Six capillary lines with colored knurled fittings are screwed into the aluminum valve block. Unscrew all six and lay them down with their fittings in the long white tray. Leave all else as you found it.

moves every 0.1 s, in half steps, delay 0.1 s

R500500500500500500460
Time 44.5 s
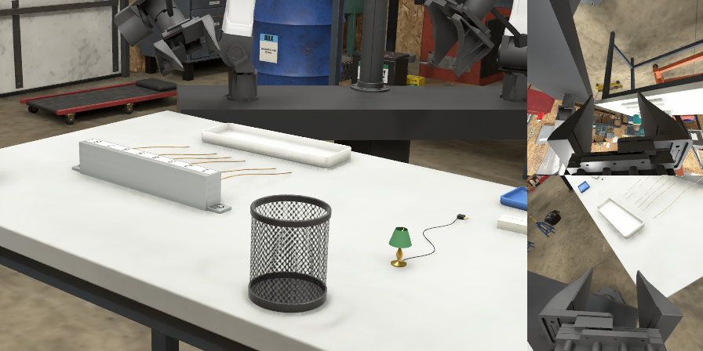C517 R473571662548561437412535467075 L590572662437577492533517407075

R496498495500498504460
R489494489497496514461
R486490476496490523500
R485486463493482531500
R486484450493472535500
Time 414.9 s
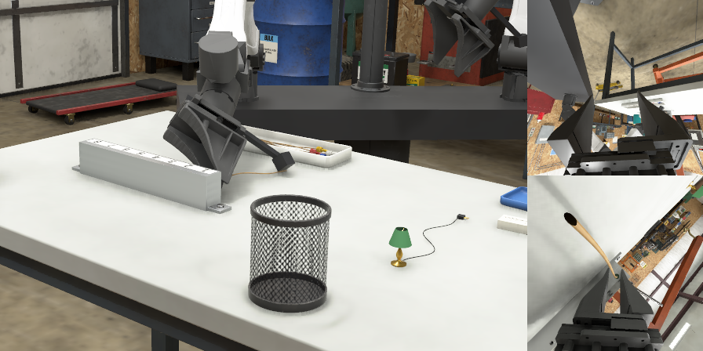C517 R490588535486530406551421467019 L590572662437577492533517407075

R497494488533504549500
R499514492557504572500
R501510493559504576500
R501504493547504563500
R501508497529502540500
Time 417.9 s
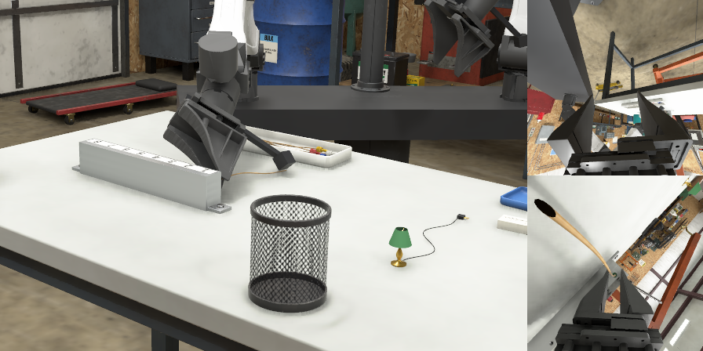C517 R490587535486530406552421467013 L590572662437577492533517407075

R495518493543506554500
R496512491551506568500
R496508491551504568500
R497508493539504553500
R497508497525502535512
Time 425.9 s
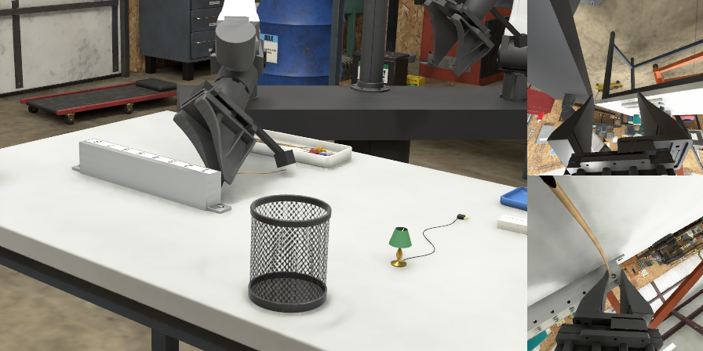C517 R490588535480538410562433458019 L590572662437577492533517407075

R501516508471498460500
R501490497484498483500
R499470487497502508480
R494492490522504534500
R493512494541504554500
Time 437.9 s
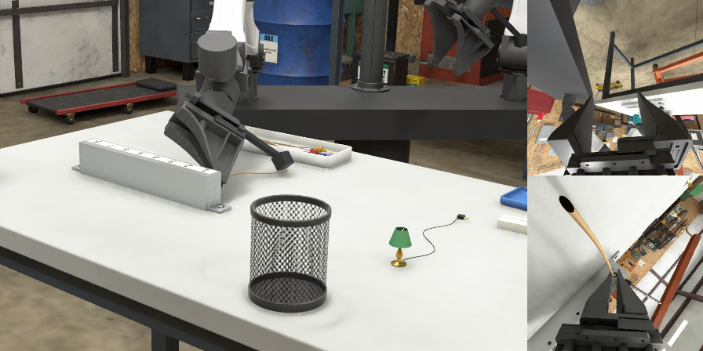C517 R490587535484533407556425464007 L590572662437577492533517407075

R494516496552506565500
R495510493551506568500
R496512495541504554500
R496510500527504534512
R500494500507502512500
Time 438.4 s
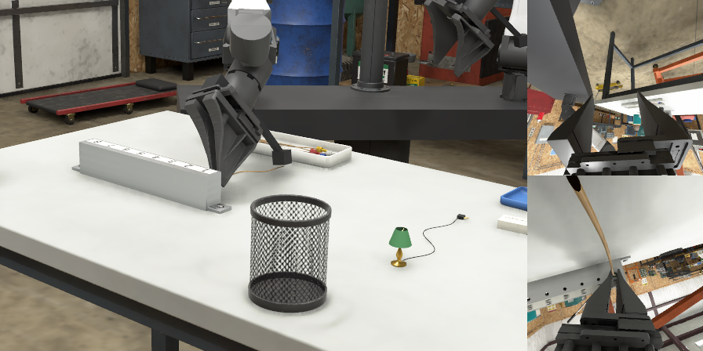C517 R489589535464550421577468445012 L590572662437577492533517407075

R503476501491500495500
R504474500482498483500
R506476504479498474500
R502474504472498468500
R497470499465498460500
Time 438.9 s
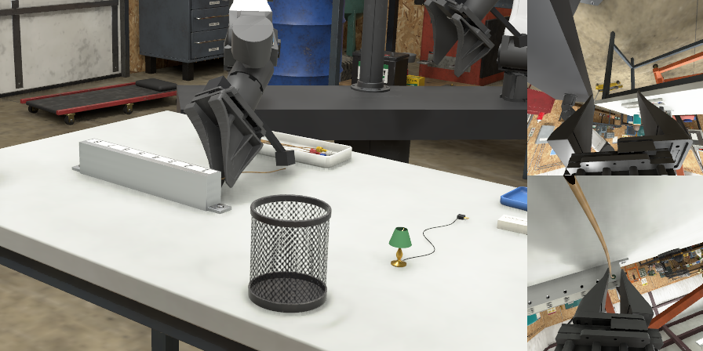C517 R490589536470548417573456448019 L590572662437577492533517407075

R494468496457498453500
R494474496452498446500
R494498500460498449500
R497516503471498460500
R498492496486500486500
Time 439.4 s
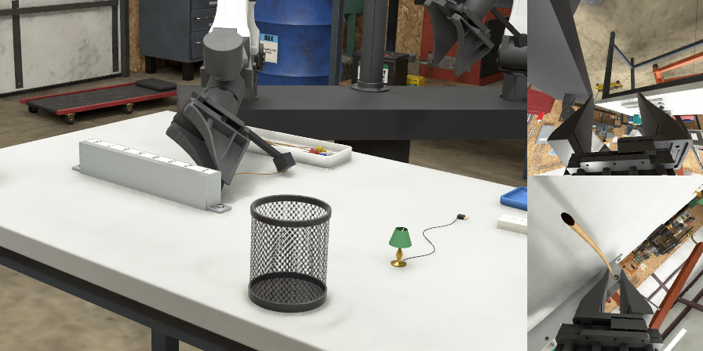C517 R490589536485532406553423465019 L590572662437577492533517407075

R502474488502502516480
R495492489533504549500
R496512491557506572500
R496508491559506576500
R496504491547504563500
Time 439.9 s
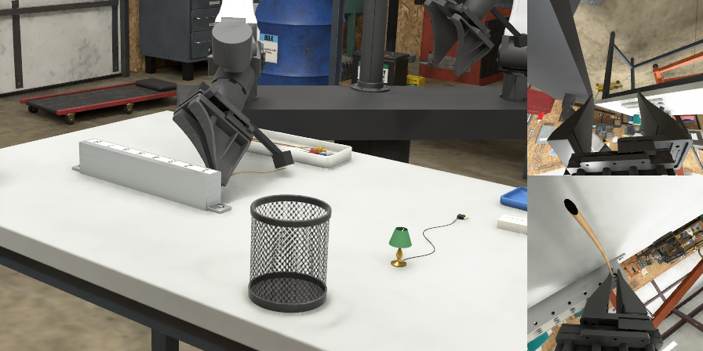C517 R490588535471546416572453449008 L590572662437577492533517407075

R498506494529502540500
R499510498
R502512499505500507500
hold
hold
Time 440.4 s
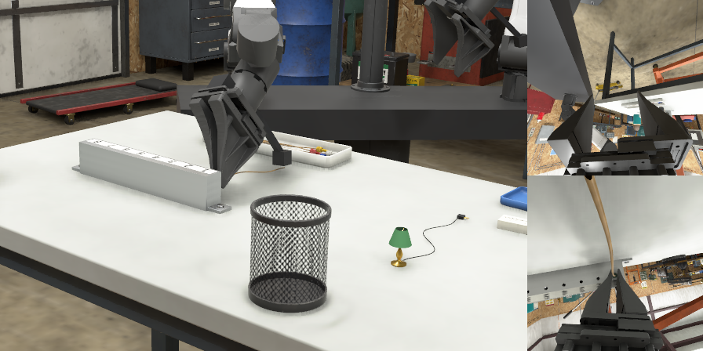C517 R489589535462551423578472444008 L590572662437577492533517407075

R499512498
hold
hold
hold
hold
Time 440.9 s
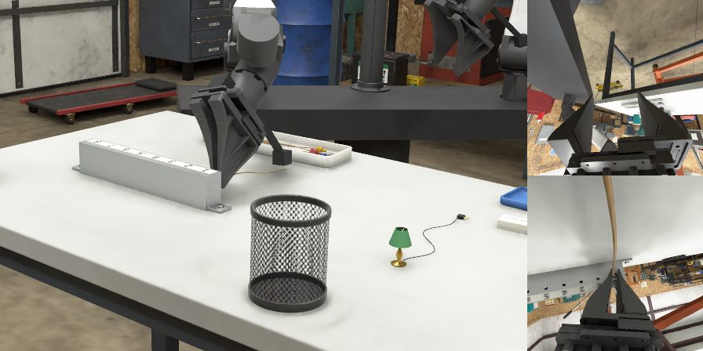C517 R489589535462551423578472444008 L590572662437577492533517407075

hold
hold
hold
R500494500493500494512
R500478500486500486500
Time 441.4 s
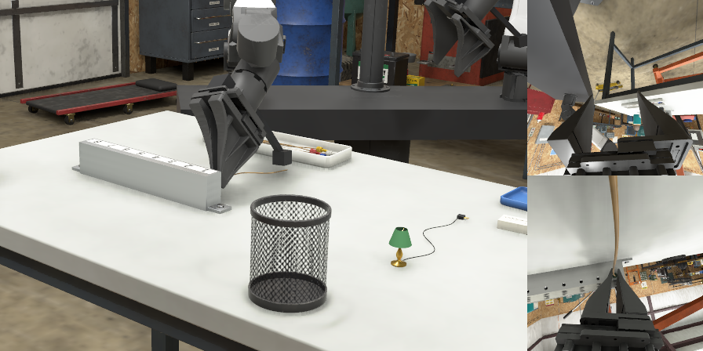C517 R489589535462551422577471444014 L590572662437577492533517407075

R505476502478498479500
R502474506476498473500
R496468502469500465500
R495462498462500459500
R495464493454498450500
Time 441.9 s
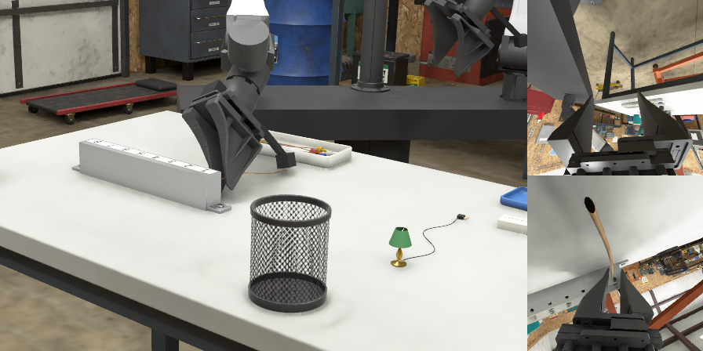C517 R490589536473545415570448450020 L590572662437577492533517407075

R498472494451496444500
R498500496460496449500
R498522501473498459500
R497522499
R498522501493500488480
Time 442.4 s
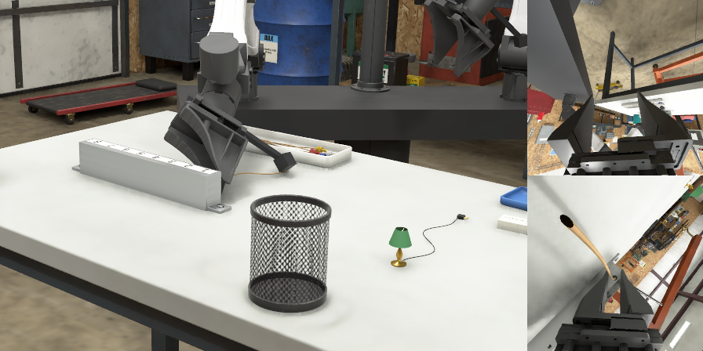C517 R490588534487528405549419469020 L590572662437577492533517407075

hold
hold
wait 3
R498502496514502518500
R501486491527504541500
R495502498548506565500
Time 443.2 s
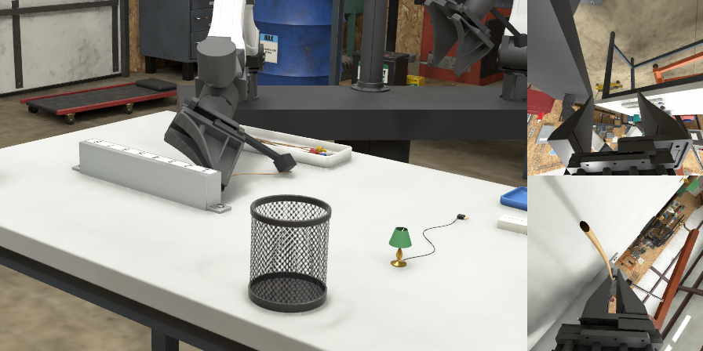C517 R491588534486530406552421467007 L590572662437577492533517407075

R496520506559506576500
R497520508554504569500
R499514509544504556500
R501502508527504534500
R502488510511504517500
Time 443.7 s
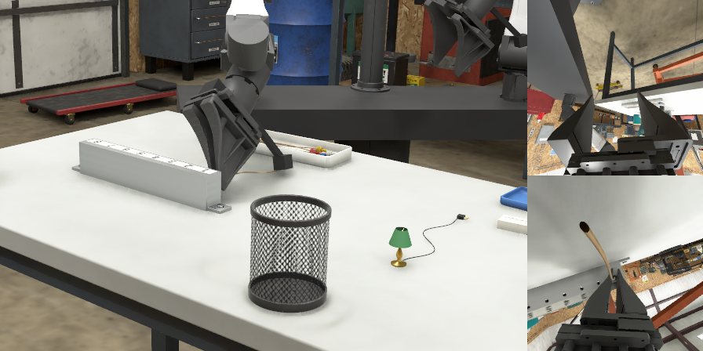C517 R490590534465548420576465445007 L590572662437577492533517407075

R504486509
hold
hold
hold
hold
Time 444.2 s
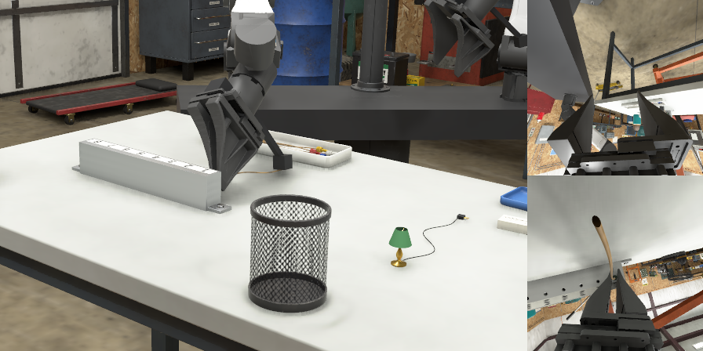C517 R490589534464549421577467445007 L590572662437577492533517407075

hold
hold
hold
hold
hold
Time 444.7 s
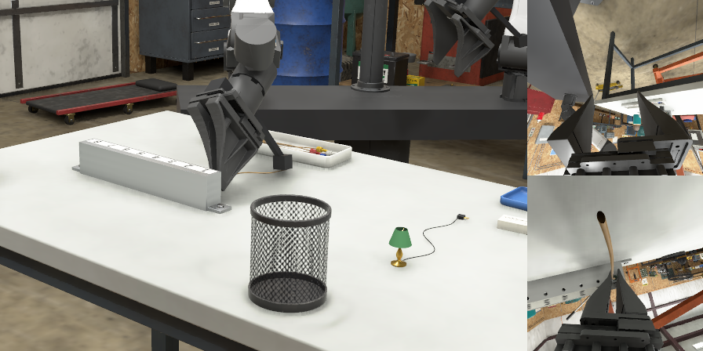C517 R490589534464549421577467445007 L590572662437577492533517407075

hold
R500480504500500500512
R498474501495500493500
R501474502490498485500
R504478505482498477500
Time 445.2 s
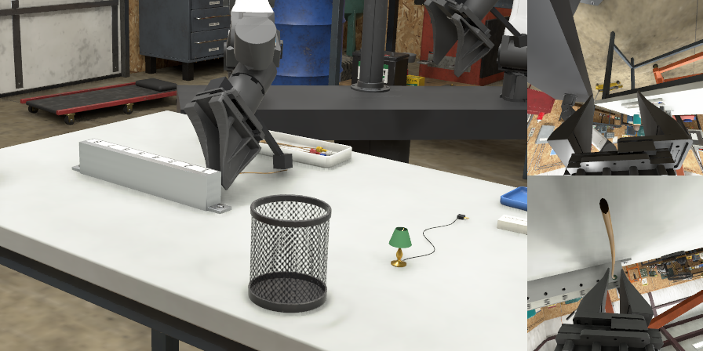C517 R490588534465548420576465445019 L590572662437577492533517407075

R499480507474498467500
R496478506466498460500
R493474505456498451500
R494476502451496444500
R495496504460496449500
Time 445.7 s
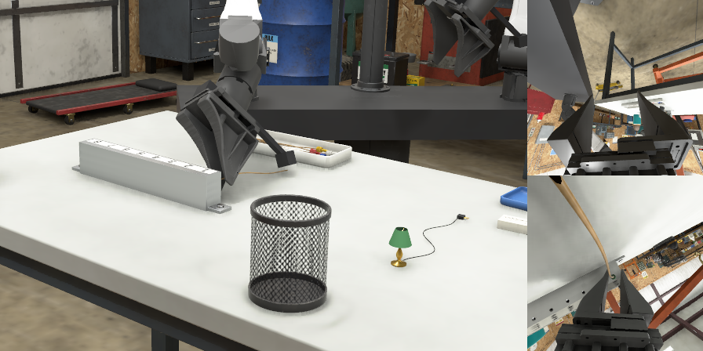C517 R490588535478539411564436457019 L590572662437577492533517407075

R497514508473498461500
R497512503484500476500
R496512502491500489480
R497520503
hold
